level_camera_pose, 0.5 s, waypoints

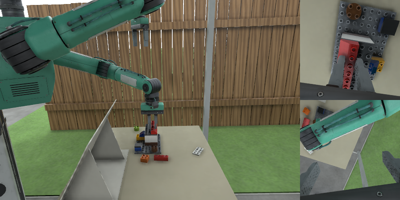R -50 19 1063, 0 100 0, -50 0 87, 110. L -1 422 933, -1 100 -1, -100 -1 2, 18. Base. Camera 521, -1 29 96, 100 4 0
R487505516500600500450500587110 L500605483499600499400499502018 B500500500

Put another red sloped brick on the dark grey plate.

R487504516500600500450500587110 L499601483500600500400500504018
